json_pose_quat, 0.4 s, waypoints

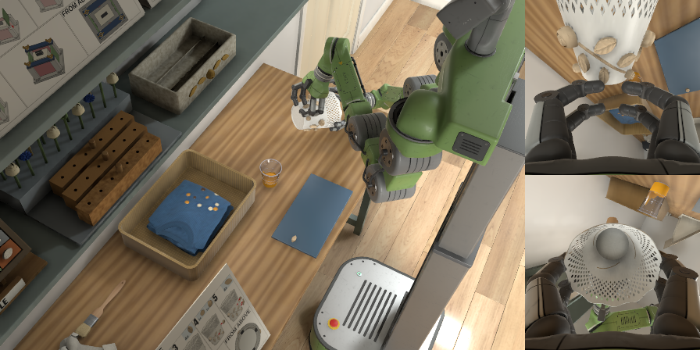R 437 -246 162, 57 81 14, -74 58 -35, 112, tips 18 -64 147, 18 64 147, -18 64 147, -18 -62 147. L 490 -136 233, 28 21 -94, -82 55 -12, 21, tips 18 19 130, 18 -18 131, -18 -18 131, -18 17 130. Base. Camera -22 1138 1606, 28 -55 -78, -87 -49 3
{"right": {"position": [0.437, -0.246, 0.162], "rotation": [0.722, -0.404, 0.516, 0.222], "gripper": 0.112, "thumb": [0.018, -0.064, 0.147], "index": [0.018, 0.064, 0.147], "middle": [-0.018, 0.064, 0.147], "ring": [-0.018, -0.062, 0.147]}, "left": {"position": [0.490, -0.136, 0.233], "rotation": [0.173, -0.471, 0.864, 0.025], "gripper": 0.021, "thumb": [0.018, 0.019, 0.130], "index": [0.018, -0.018, 0.131], "middle": [-0.018, -0.018, 0.131], "ring": [-0.018, 0.017, 0.130]}, "base": [0.000, 0.000, 0.000]}

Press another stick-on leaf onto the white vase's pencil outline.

{"right": {"rotation": [0.723, -0.403, 0.515, 0.223], "gripper": 0.097, "thumb": [0.017, -0.038, 0.150], "index": [0.020, 0.020, 0.148], "middle": [-0.016, 0.022, 0.148], "ring": [-0.016, -0.026, 0.148]}, "left": {"position": [0.491, -0.137, 0.227], "rotation": [0.173, -0.472, 0.864, 0.026], "index": [0.018, -0.019, 0.130], "ring": [-0.018, 0.018, 0.130]}}
